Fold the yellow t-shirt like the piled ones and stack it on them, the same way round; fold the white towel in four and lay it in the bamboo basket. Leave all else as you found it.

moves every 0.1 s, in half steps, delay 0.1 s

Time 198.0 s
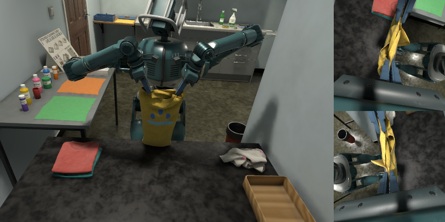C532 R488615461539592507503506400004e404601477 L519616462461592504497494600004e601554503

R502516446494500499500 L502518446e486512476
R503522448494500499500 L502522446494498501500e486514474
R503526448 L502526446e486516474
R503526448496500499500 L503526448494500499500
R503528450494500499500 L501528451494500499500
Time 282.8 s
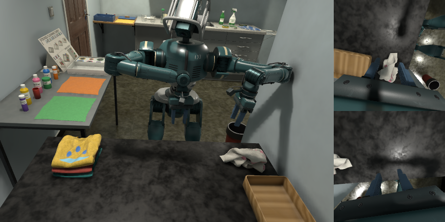C532 R527651459500599486402498483044e450588472 L587635446486599500497500600050e647593498

R589536513490494490500 L557498499
R594536516490494490500 L566496503500498498500
R596536517488494492500 L575496505500496498500
R504492507498500502500 L512500509498500502500 B500500500
L514500507
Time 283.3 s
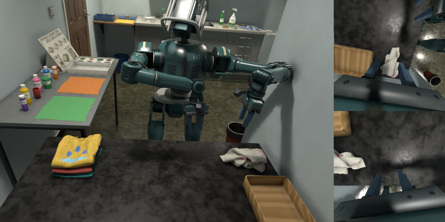C532 R545659461507598479402503479044e468592468 L593635445489599501500499600050e650593502

B500500499
hold
hold
L507502505500500502500
L501502504
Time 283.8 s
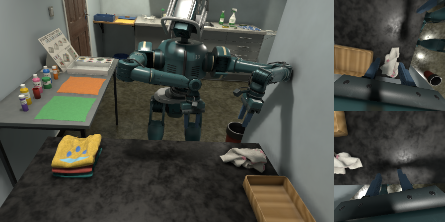C532 R541657460507598480402503480044e465591468 L593635446489599500500500600050e650593502

L496502501
L494502499
L496504499
hold
R508504498 L503502495 B500500500
